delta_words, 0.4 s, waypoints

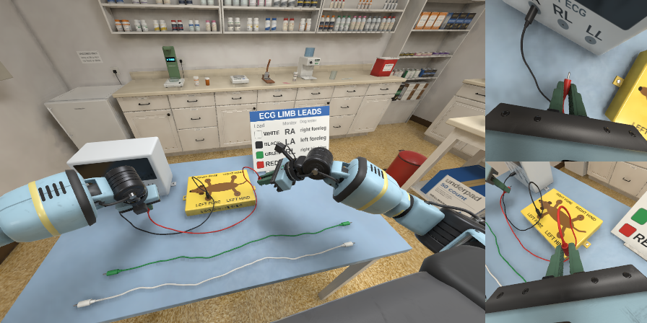R 71 424 414, -65 67 35, 40 -8 91, 12. L -348 503 352, -21 93 30, 89 6 45, 11. Base. Camera 572, 0 63 78, 100 0 0

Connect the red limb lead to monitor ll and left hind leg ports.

R left 70 down 33 away 13 tipaway 2 cw 5 tipleft 13 close 12 L left 9 down 6 away 35 tipnear 1 cw 13 close 11 B500500500
